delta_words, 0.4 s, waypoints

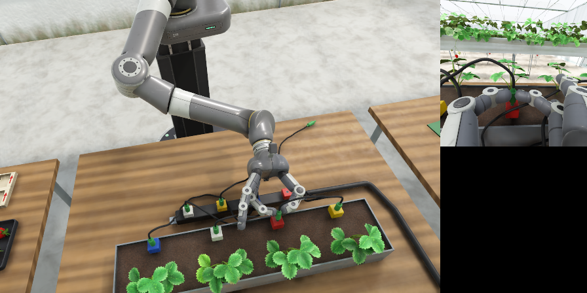R 112 657 313, 11 11 -99, -99 0 -11, 5, tips 0 -16 158, 30 93 177, 0 12 160, -30 93 177. Base. Camera 1621, -4 78 63, 100 5 0

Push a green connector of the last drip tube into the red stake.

R down 7 tipaway 0 close 5t500520487i500501499m500469477r500501499 B500500500
